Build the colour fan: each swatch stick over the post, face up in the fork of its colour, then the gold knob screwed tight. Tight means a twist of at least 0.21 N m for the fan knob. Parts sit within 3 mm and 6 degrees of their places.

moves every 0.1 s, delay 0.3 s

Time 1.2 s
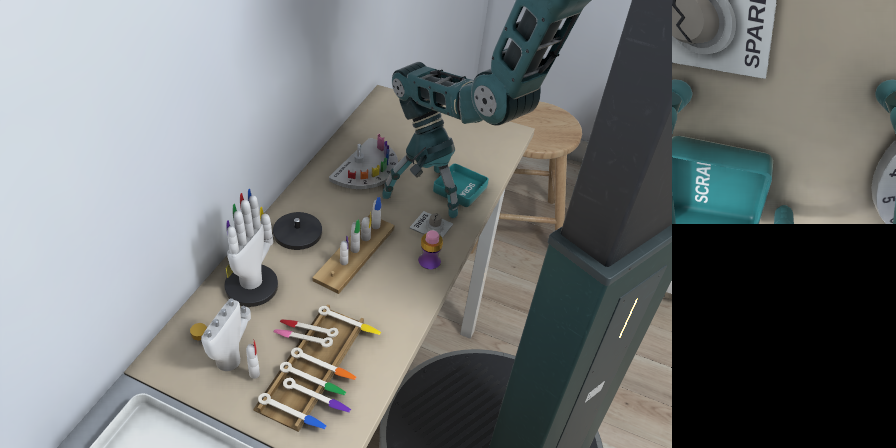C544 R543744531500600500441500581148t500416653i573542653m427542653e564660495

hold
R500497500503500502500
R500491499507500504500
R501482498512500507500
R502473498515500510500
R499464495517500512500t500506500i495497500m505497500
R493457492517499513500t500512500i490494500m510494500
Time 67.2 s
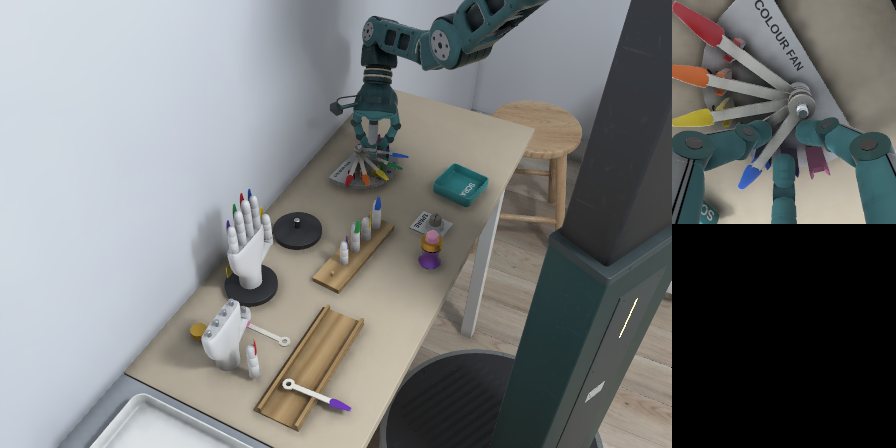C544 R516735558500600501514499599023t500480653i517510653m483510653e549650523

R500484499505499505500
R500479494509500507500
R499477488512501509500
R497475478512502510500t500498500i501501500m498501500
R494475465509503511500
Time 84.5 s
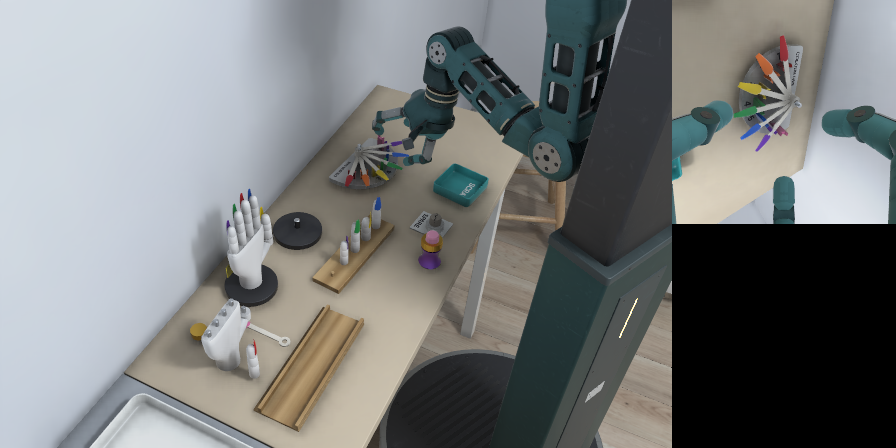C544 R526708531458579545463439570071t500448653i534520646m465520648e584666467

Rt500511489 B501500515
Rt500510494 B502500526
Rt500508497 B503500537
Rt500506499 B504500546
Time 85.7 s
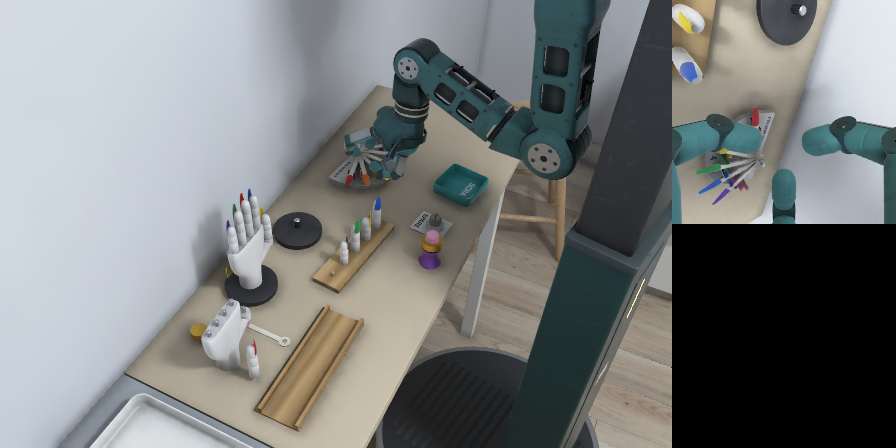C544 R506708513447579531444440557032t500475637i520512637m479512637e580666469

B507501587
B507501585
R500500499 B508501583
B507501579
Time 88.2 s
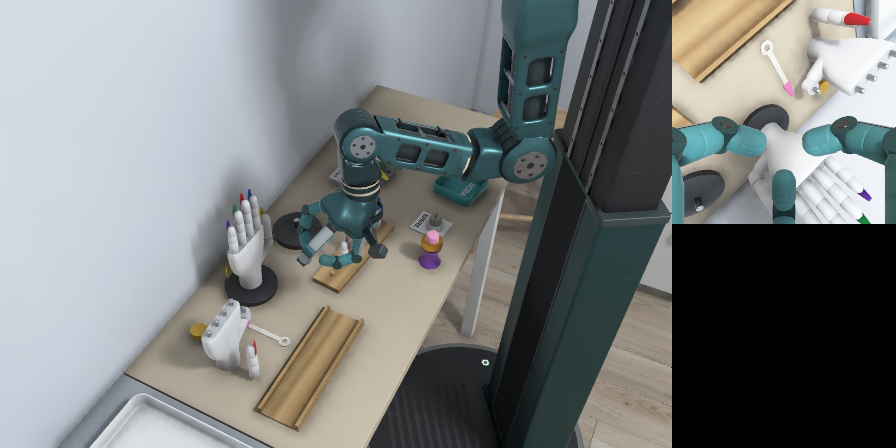C544 R483712450442581487418442505031t500477636i521512637m480512636e566667467

R476535488503499483500
R480528488504499482500
R484522488504499482500
R488515489504499482500
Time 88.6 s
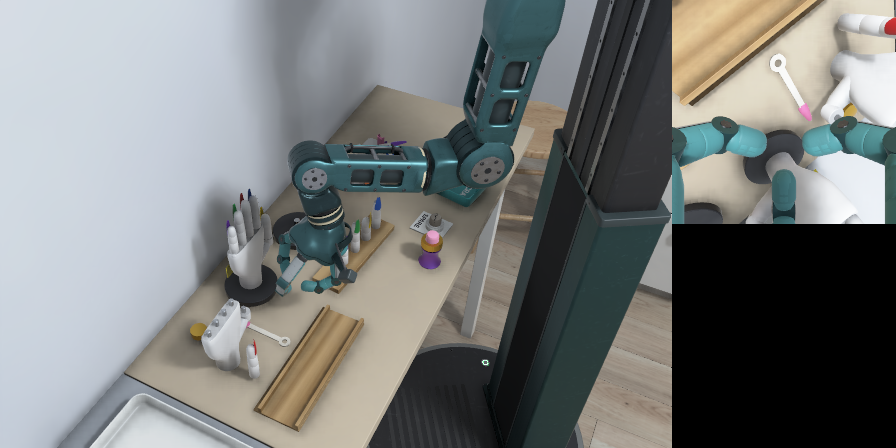C544 R474727447458590490409458502031t500477636i521512637m480512636e547667464

R492509490504499483500
R496502492504500486500
R500499495503500489500
hold
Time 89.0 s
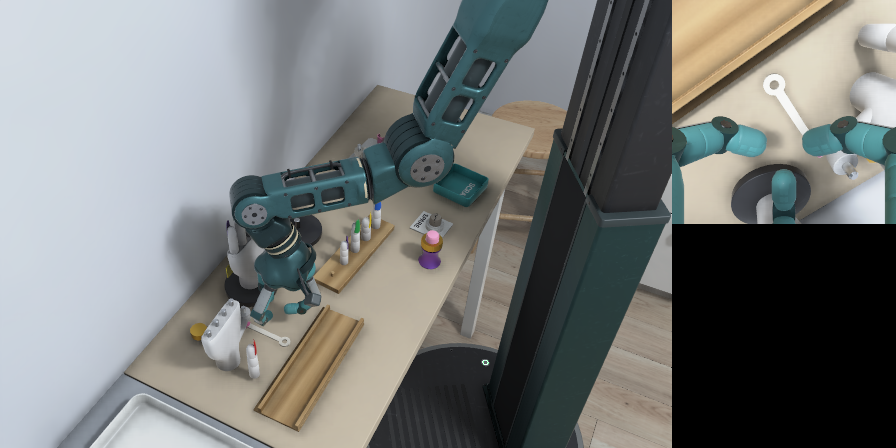C544 R467737442482598494402481499031t500477636i521512637m480512636e523661459

R501499499
hold
hold
R500501500
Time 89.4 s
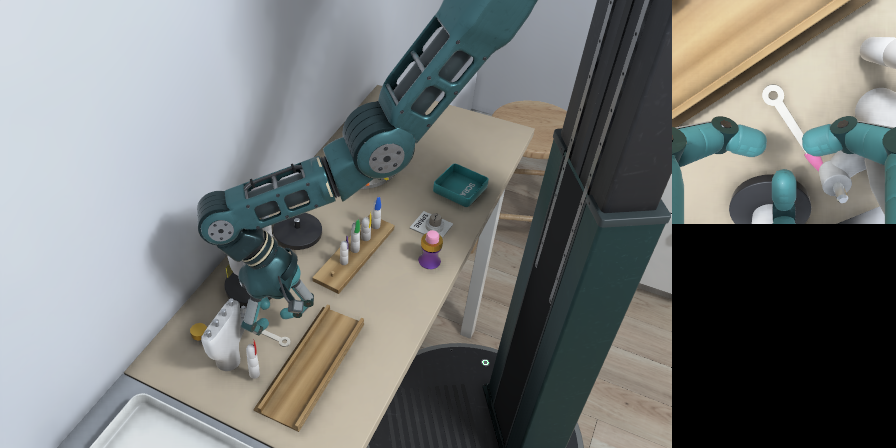C544 R467737440497600499400497498031t500477636i521512637m480512636e510654455

R500505500e499504500
R500511500e499511500
R500515500e500516500
R500513500e500515500
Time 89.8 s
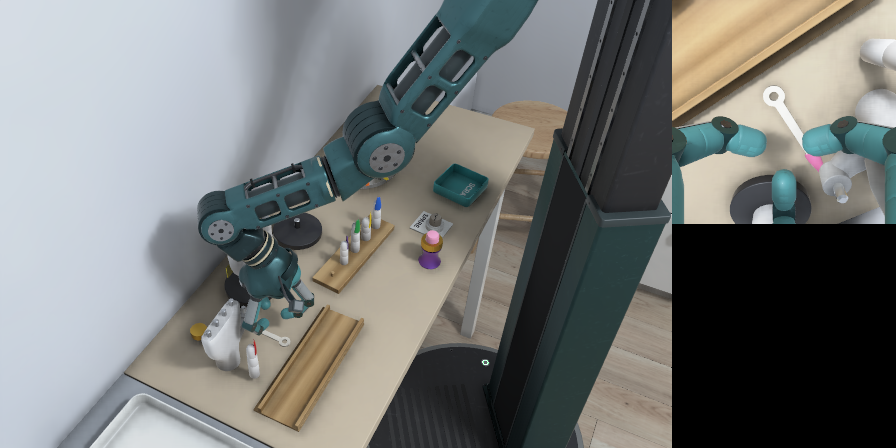C544 R467737440497600498400497498031t500477636i521512637m480512636e510654455

Re500508500
hold
hold
hold
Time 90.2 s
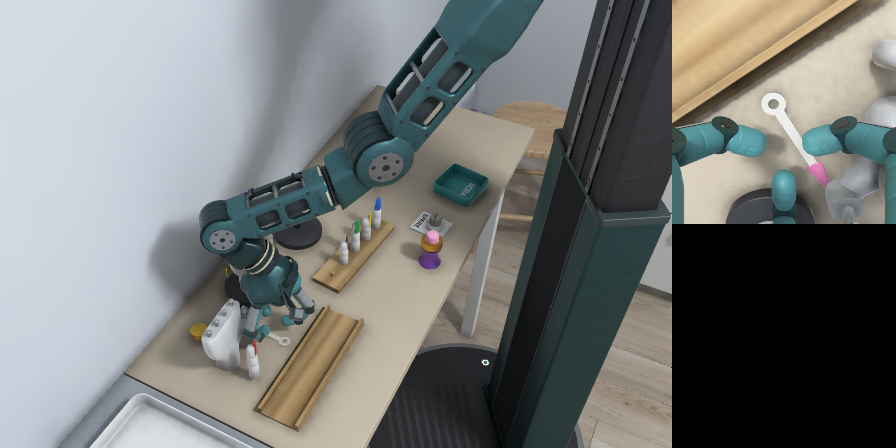C544 R467742440497600498400497498031t500477636i521512637m480512636e510658455

hold
R501504500501499499500
R501508500
R500511500
R500512501
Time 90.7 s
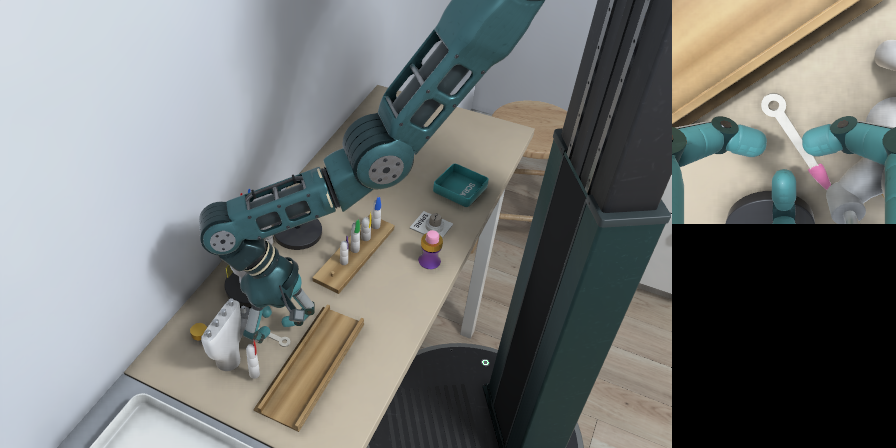C544 R467743440497600498400497498031t500477636i521512637m480512636e510659455

R500510501
R501508500
R500505500
R500503500
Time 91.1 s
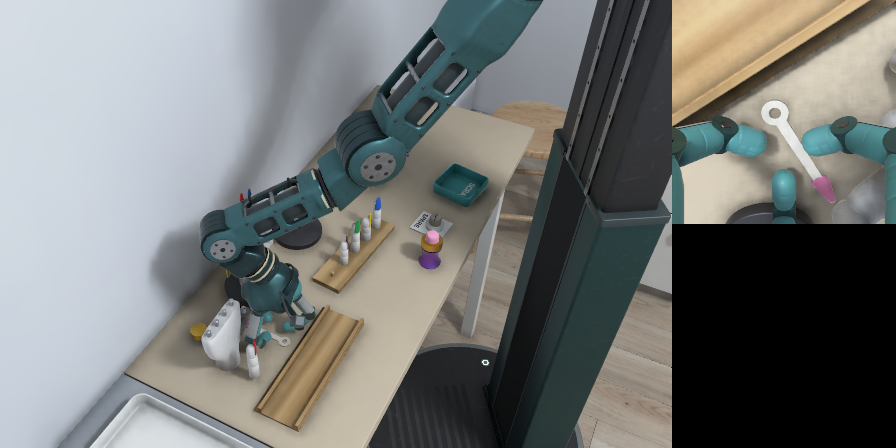C544 R467747440498600499400498497031t500477636i521512637m480512636e506656453

R500502500
hold
Rt500499501
Rt500501501i498499500m502499500
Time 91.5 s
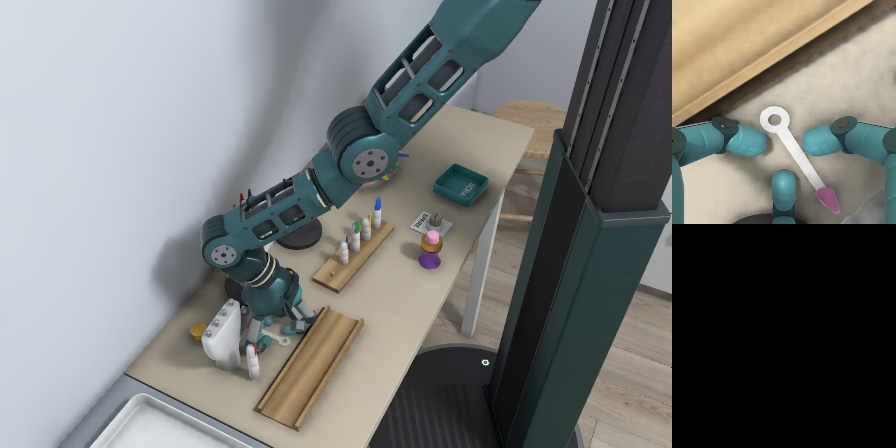C544 R467749440498600499400498497031t500477636i521512637m480512636e504654453

Rt500504501i496498500m504498500
hold
Rt500503500i496498500m504498500
Rt500503500i496498500m504498500
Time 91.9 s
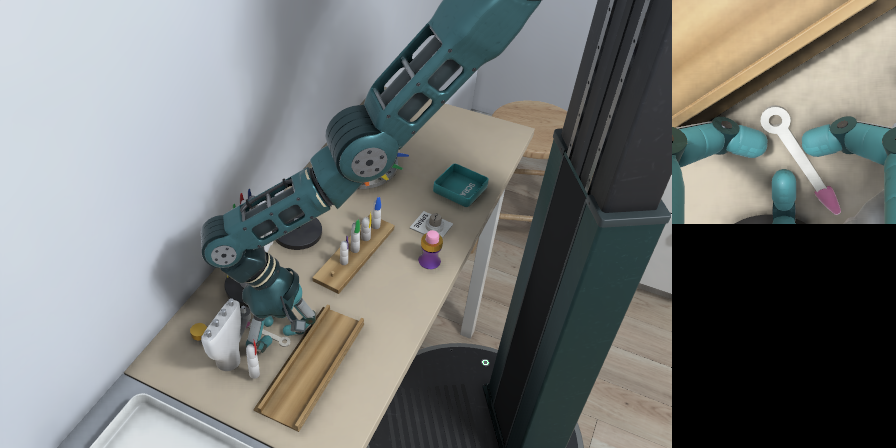C544 R467749440498600499400498497029t500478636i520512636m480511636e504654453

Ri496498500m504498500
Rt500503501i496498500m504498500
Rt500503501i496498500m504498500
Rt500503500i496498500m504498500
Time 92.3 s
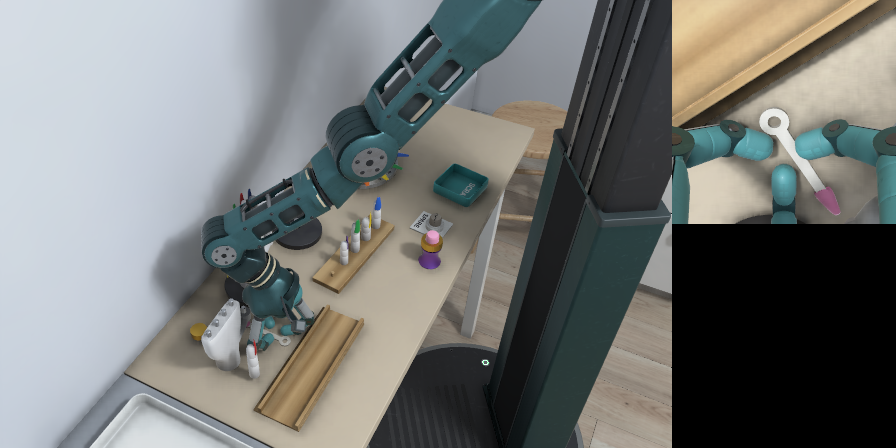C544 R467749440498600499400498497018t500482636i515509636m485509636e504654453

Rt500504500i500500501m500500501
Rt500504500i500500499m499500500
Rt500505500
Rt500505500
Rt500500499i498499499m502499499
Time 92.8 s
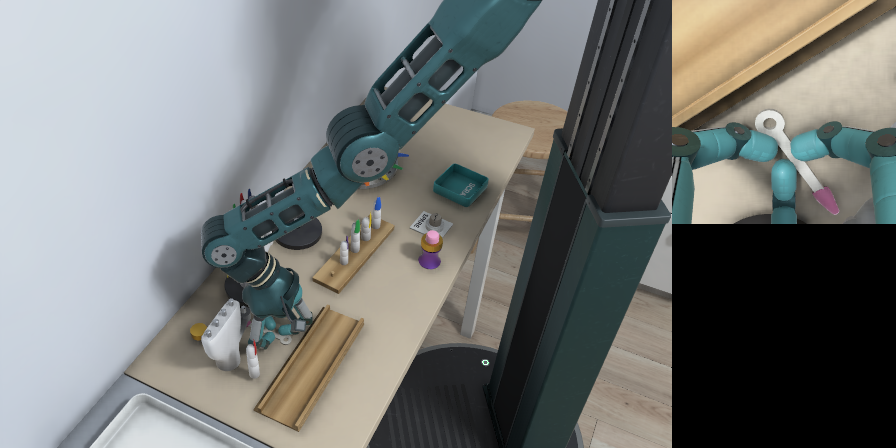C544 R467749440498600499400498497012t500486636i513507637m488507637e504654453

Rt500501498i494497497m505497497
hold
hold
R500499500
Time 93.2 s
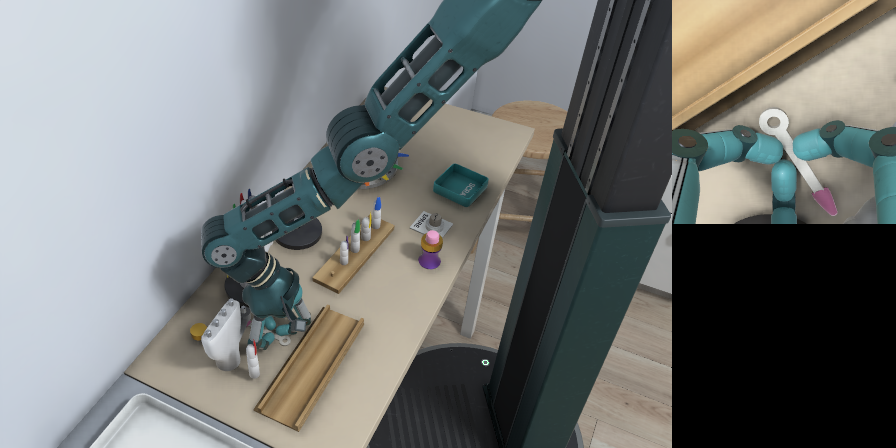C544 R467749440498600499400498497011t500490636i514508637m488507636e504654453

R500497500
R500494500m502499499
R500492500
R500490500m502499499
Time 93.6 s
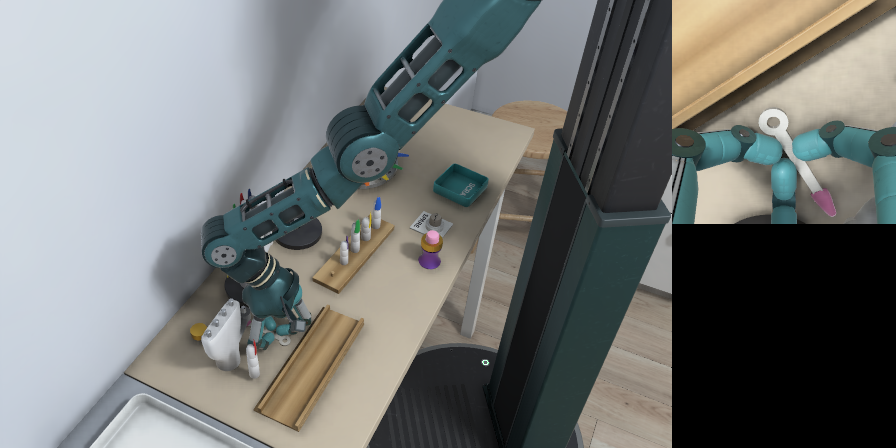C544 R467749440498600499400498497009t500489635i514508636m490506635e504654453

R500489500
R500488500
R500489500
R501493500
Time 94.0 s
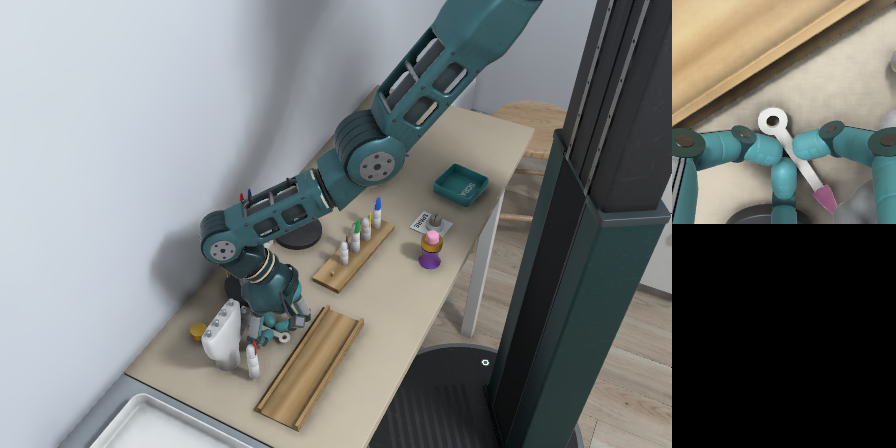C544 R467746440498600499400498497009t500489635i514508637m491505635e507657454

hold
R500500500
hold
R500500500499501501500
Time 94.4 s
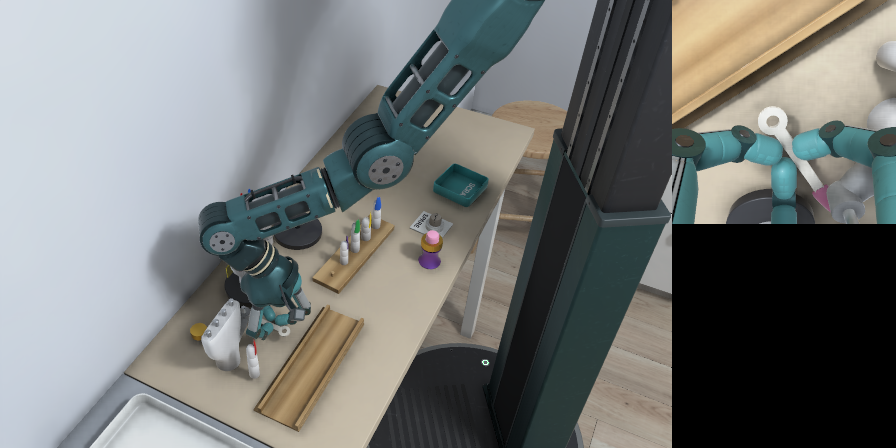C544 R467742440498600499400498497009t500489635i514508637m491505635e510659454

R502500500498504504500
R506500500497508507500
R511499500497514509500
R516497500496521508500
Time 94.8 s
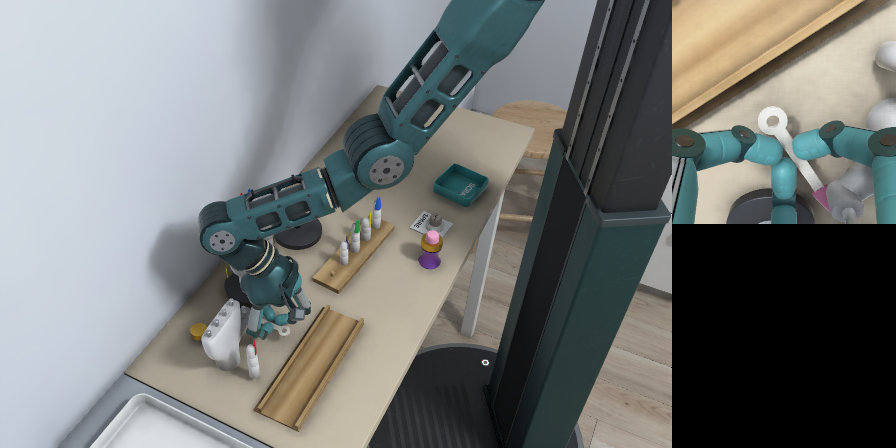C544 R467742440497600499400497498009t500489635i514508637m491505635e510659455

R521494504494527506500
R523489509493531504500
R524482518493531505500
R522476527493528508500
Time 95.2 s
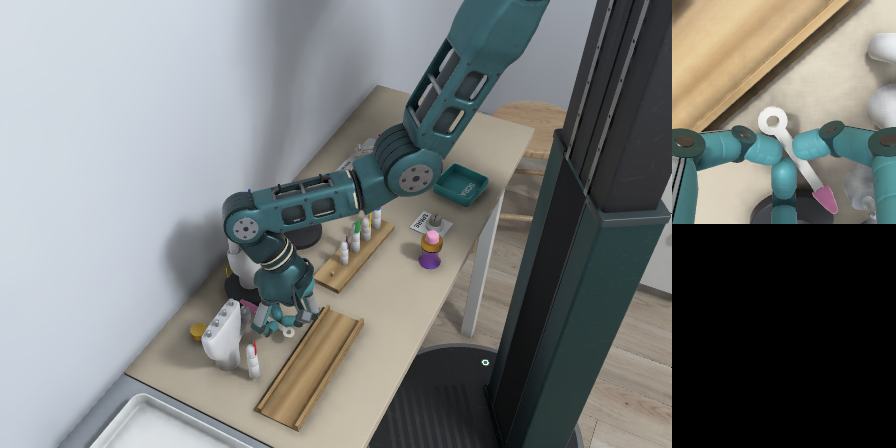C544 R471741439486599496402487517009t500489635i514508637m491505635e524667459

R520471535494525510500
R515469541496524510500
R509468545497525509500
R504469548497528508500
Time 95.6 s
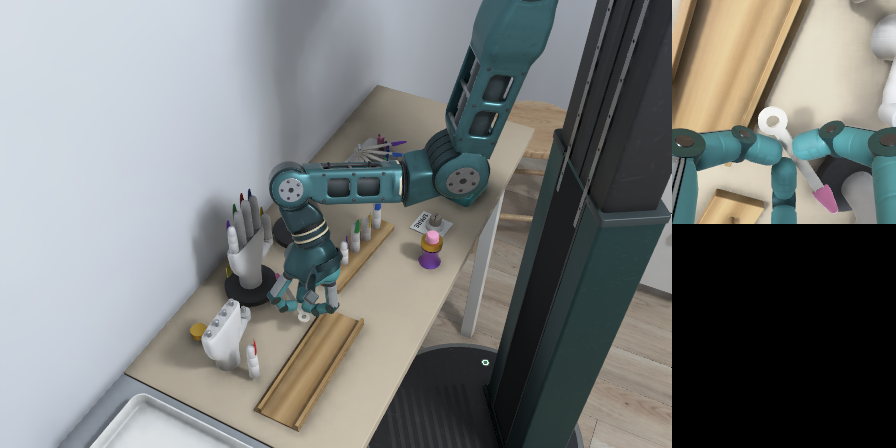C544 R480735446477597494419484557008t500489635i514508637m491505635e545672465

R500470550497530507500
R498471551497531506500
R499475552498530505500
R501480553499528504500
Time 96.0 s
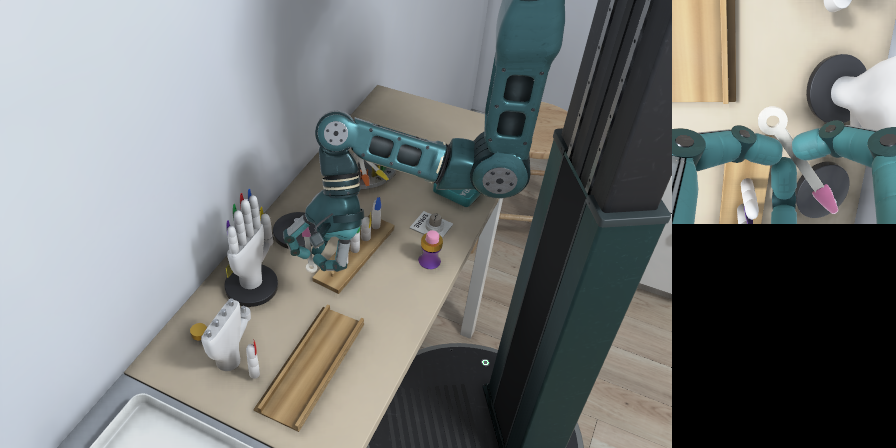C544 R484721464463593499447479582008t500489635i514508637m491505635e560673465

R505488555500525503500
R509494556501522501500
R514501556502519499500
R516506555503516499500
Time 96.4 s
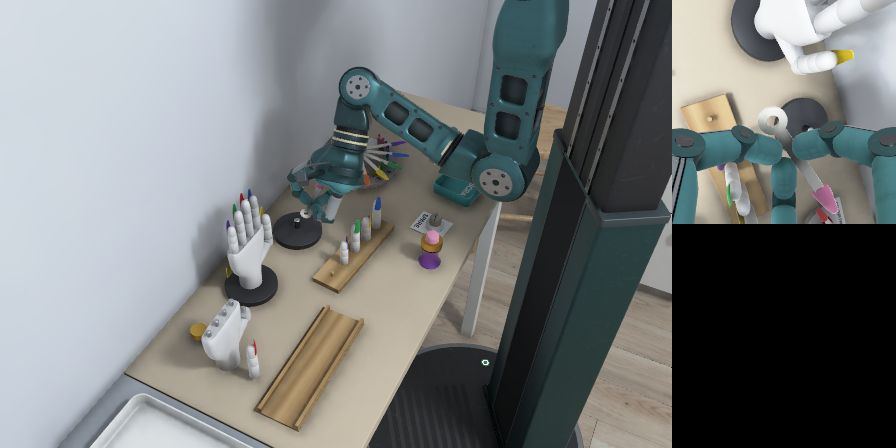C544 R484711485459590512487481597008t500489635i514508637m491505635e561673463

R519510553503513498500
R520513552503511497500
R521515552503510495500
R522517551502509494500
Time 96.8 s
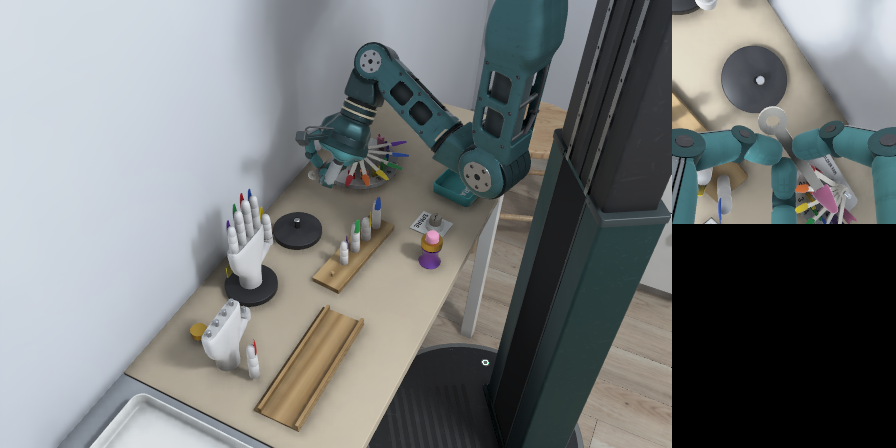C544 R489710508463590524514479597008t500489635i514508637m491505635e557673465

R523518550500508494500
R523518549499507494500
R521516547497506493500
R519515543495506493500
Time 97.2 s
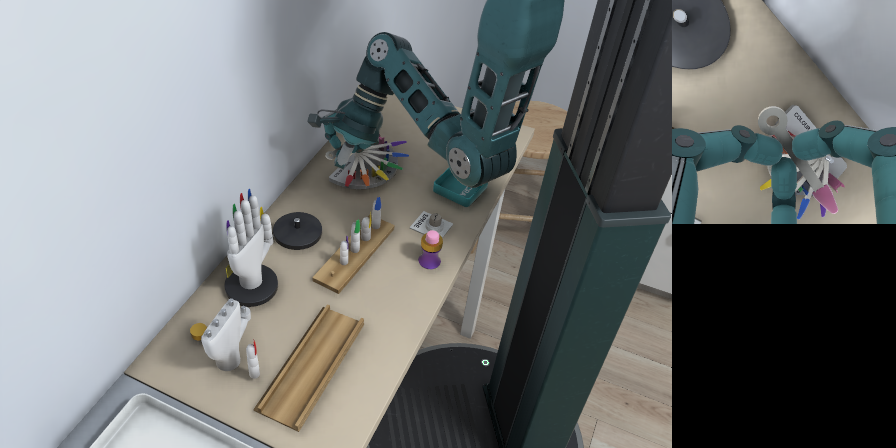C544 R498716530472591532527476593008t500489635i514508637m491505635e552673472

R516513537493505493500
R513511529492504493500
R509509522491503494500
R507509516490502495500
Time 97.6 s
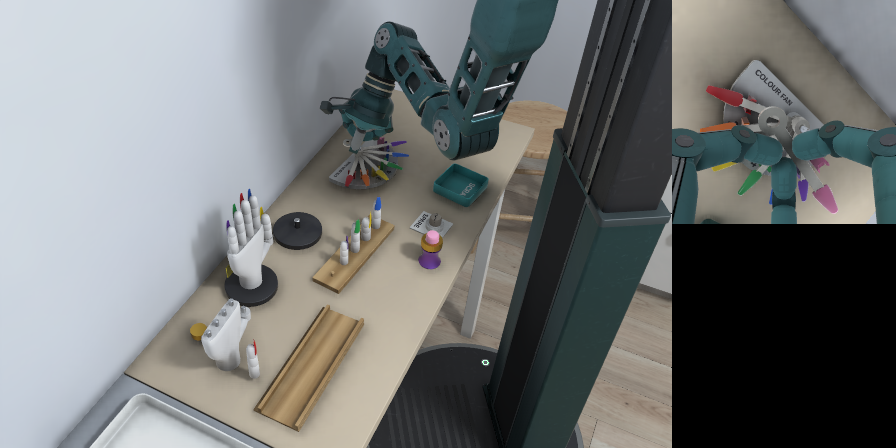C544 R507723549483594529533477592008t500489635i514508637m491505635e547670487

R505511512490501495500
R503513510490501495500
R502514507491501496500
R501513504493501496500
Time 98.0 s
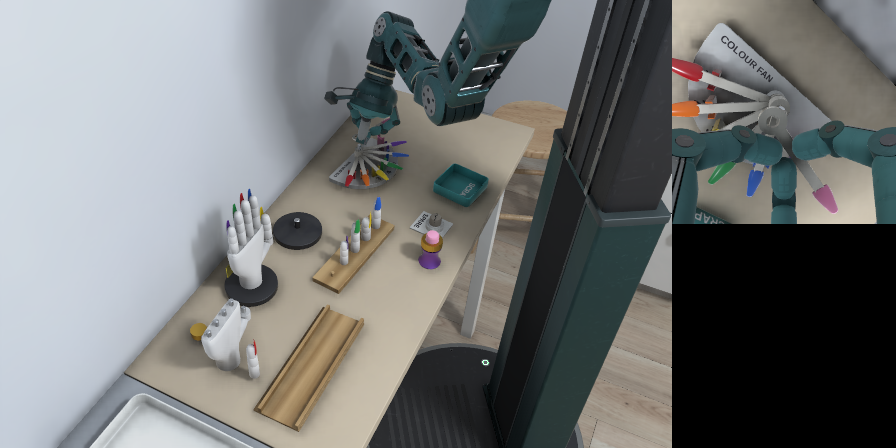C544 R512728558492598517535486592008t500489635i514508637m491505635e544664502

R501508501495500498500
R500502499498500499500
hold
R500500499
